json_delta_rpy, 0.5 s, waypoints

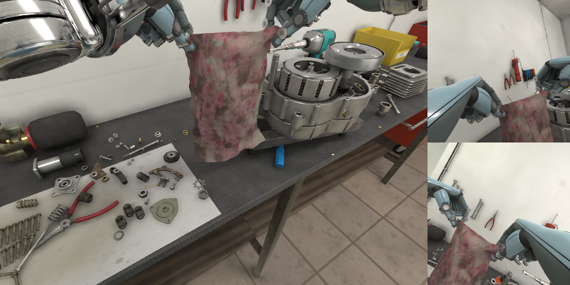R 485 -261 1247, 31 29 -91, 90 22 37, 0, tips 18 76 127, 19 90 127, 7 65 81, -10 65 58, -22 63 51. L 501 -108 1246, 18 -59 -79, -90 24 -38, 0, tips 16 -78 126, 19 -89 126, 7 -72 68, -10 -65 58, -22 -63 51. Head -19 41. Camera 126 -27 1356, 71 -24 -66, -32 -95 0

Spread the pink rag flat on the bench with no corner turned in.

{"right": {"position": {"x": -0.2, "y": -0.2, "z": 0.1}, "thumb": {"thumb_x": -0.6, "thumb_y": 18.4, "thumb_z": -7.9}, "index": {"index_x": 3.2, "index_y": -21.8, "index_z": -8.8}, "middle": {"middle_x": 1.0, "middle_y": -0.6, "middle_z": -4.1}, "ring": {"ring_x": -0.2, "ring_y": 0.4, "ring_z": -0.1}, "little": {"little_x": 0.7, "little_y": -0.8, "little_z": 0.3}}, "left": {"position": {"x": -0.3, "y": 0.0, "z": 0.4}, "thumb": {"thumb_x": 1.1, "thumb_y": -16.3, "thumb_z": -7.0}, "index": {"index_x": 2.2, "index_y": 17.4, "index_z": -7.9}, "middle": {"middle_x": 0.2, "middle_y": 2.2, "middle_z": -0.2}, "ring": {"ring_x": -0.3, "ring_y": 0.2, "ring_z": 0.2}, "little": {"little_x": 0.9, "little_y": 0.9, "little_z": 0.3}}}
